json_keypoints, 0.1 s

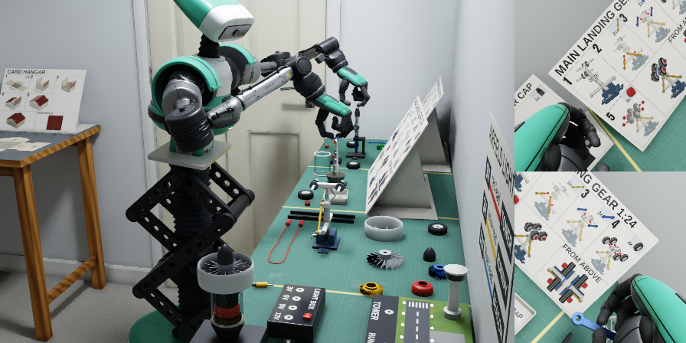R 479 -221 212, -1 1 -100, 97 26 -1, 0, tips 18 36 106, 19 55 108, 6 46 62, -10 42 56, -22 41 51. L 479 217 217, 1 -1 -100, -97 26 -1, 10, tips 17 -29 106, 18 -65 108, 6 -43 74, -10 -40 66, -22 -39 60. Base. Camera 697 -1825 617, -25 92 -29, 97 26 -2
{"right": {"points": [480.0, -221.5, 332.0, 469.3, -223.4, 212.1, 488.6, -218.3, 211.9], "thumb": [17.6, 35.5, 105.9], "index": [19.2, 54.8, 107.5], "middle": [6.4, 45.5, 62.4], "ring": [-9.9, 42.3, 56.1], "little": [-21.5, 41.2, 51.0]}, "left": {"points": [478.7, 217.7, 336.6, 465.0, 220.4, 216.5, 493.9, 212.6, 216.7], "thumb": [17.1, -29.0, 105.9], "index": [17.9, -64.7, 107.8], "middle": [5.8, -43.0, 74.4], "ring": [-10.3, -39.8, 65.8], "little": [-21.8, -38.7, 59.6]}, "base": [0.0, 0.0, 0.000]}

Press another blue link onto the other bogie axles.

{"right": {"points": [478.7, -222.5, 332.7, 468.1, -224.3, 212.7, 487.4, -219.2, 212.6], "thumb": [18.2, 39.7, 104.0], "index": [19.7, 51.2, 105.6], "middle": [6.4, 45.6, 62.4], "ring": [-10.1, 42.5, 56.0], "little": [-21.1, 41.3, 50.9]}, "left": {"points": [477.1, 216.7, 337.5, 463.6, 219.5, 217.4, 492.7, 211.7, 217.7], "thumb": [17.4, -29.0, 105.9], "index": [17.6, -64.3, 107.9], "middle": [6.2, -43.1, 74.1], "ring": [-10.3, -39.7, 65.7], "little": [-21.4, -39.2, 59.2]}}
